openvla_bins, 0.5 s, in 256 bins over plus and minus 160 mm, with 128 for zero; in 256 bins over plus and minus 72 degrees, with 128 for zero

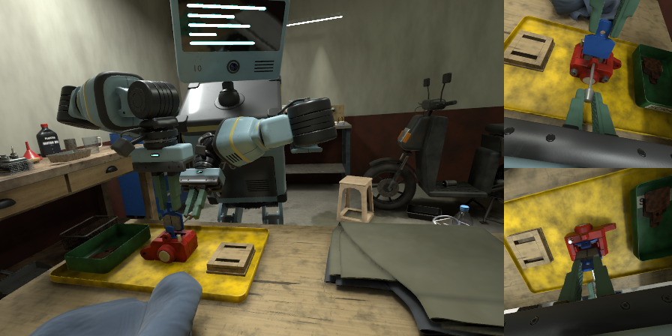R -170 74 532, 7 97 23, -97 1 24, 17. L -146 110 624, -13 80 -58, -97 2 25, 13. Base. Camera 1097, -8 -97 -23

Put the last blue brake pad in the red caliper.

129 135 129 129 128 128 1 128 128 128 128 128 128 0 128 128 128
